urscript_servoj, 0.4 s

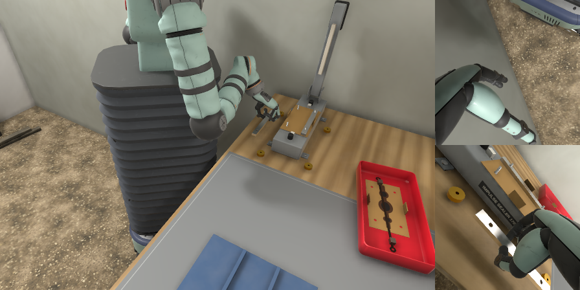R joints 11 19 -52 113 27 -129 133, 328 -122 793, -1 -1 -100, 81 -59 0, 2, tips 15 28 91, 15 52 92, 4 34 53. L joints -28 10 0 51 0 -30 0, -103 383 500, -68 30 -67, -70 0 71, 81, tips 13 10 103, 18 -89 104, 3 -89 105. Torso joints 310. Base. Camera -2 -906 1366, 15 75 -64, 98 -17 3
servoj([0.1970, 0.3340, -0.9109, 1.9667, 0.4649, -2.2577, 2.3289]) # right
rq_move(248) # right
set_thumb([0.015, 0.028, 0.091]) # right
set_index([0.015, 0.052, 0.092]) # right
set_middle([0.004, 0.034, 0.053]) # right
servoj([-0.4971, 0.1725, 0.0035, 0.8883, -0.0012, -0.5317, -0.0019]) # left
rq_move(0) # left
set_thumb([0.013, 0.010, 0.103]) # left
set_index([0.018, -0.089, 0.104]) # left
set_middle([0.003, -0.089, 0.105]) # left
set_torso([0.310])
set_base([0.000, 0.000, 0.0000])

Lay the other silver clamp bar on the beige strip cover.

servoj([0.2198, 0.2488, -0.7664, 2.0577, 0.5645, -2.4439, 2.2494]) # right
rq_move(255) # right
set_thumb([0.019, 0.056, 0.068]) # right
set_index([0.022, 0.024, 0.067]) # right
servoj([-0.4978, 0.1724, 0.0036, 0.8906, -0.0004, -0.5338, -0.0020]) # left
set_base([0.000, 0.000, 0.0001])
